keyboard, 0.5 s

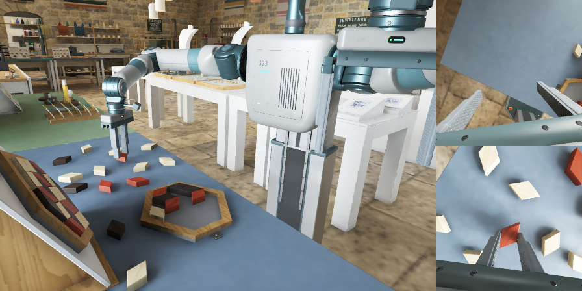R -376 416 1073, 0 100 0, -38 0 -93, 38. L 226 142 401, 0 100 0, -95 0 31, 128. Base. Camera 458, 1 33 94, 100 -2 0

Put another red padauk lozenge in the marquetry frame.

R> d75 r27 s76 e14 x3
